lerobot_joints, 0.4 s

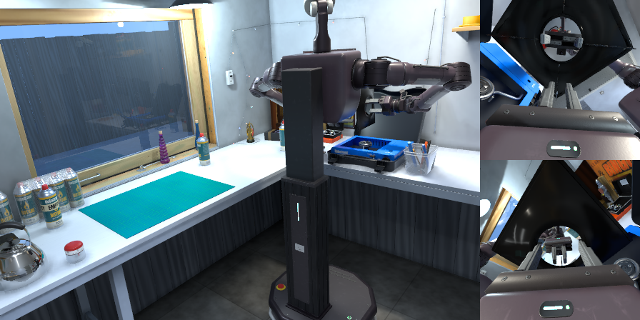R joints 82 52 -115 96 17 44 119, 505 -20 300, 2 100 -7, 71 -6 -70, 73. L joints 63 60 -103 99 9 52 104, 442 58 242, -2 -100 0, -71 1 71, 22. Torso joints 815. Base. Camera -1325 -769 678, 70 65 -31, 66 -75 -9
{"right_j1.pos": 82.1, "right_j2.pos": 51.7, "right_j3.pos": -114.6, "right_j4.pos": 96.5, "right_j5.pos": 16.5, "right_j6.pos": 43.8, "right_j7.pos": 119.2, "right_grip.pos": 66, "left_j1.pos": 62.9, "left_j2.pos": 59.6, "left_j3.pos": -102.7, "left_j4.pos": 98.6, "left_j5.pos": 8.9, "left_j6.pos": 52.2, "left_j7.pos": 103.8, "left_grip.pos": 20, "t1.pos": 814.8, "forward.pos": 0.0, "left.pos": 0.0, "turn_left.pos": 0.0}

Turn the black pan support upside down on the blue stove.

{"right_j1.pos": 96.5, "right_j2.pos": 45.9, "right_j3.pos": -121.2, "right_j4.pos": 98.0, "right_j5.pos": -3.4, "right_j6.pos": 34.0, "right_j7.pos": 117.2, "right_grip.pos": 72, "left_j1.pos": 76.3, "left_j2.pos": 71.2, "left_j3.pos": -107.7, "left_j4.pos": 103.2, "left_j5.pos": -5.2, "left_j6.pos": 46.8, "left_j7.pos": 99.5, "left_grip.pos": 20, "t1.pos": 815.0, "forward.pos": -0.1, "left.pos": 0.0, "turn_left.pos": 0.0}
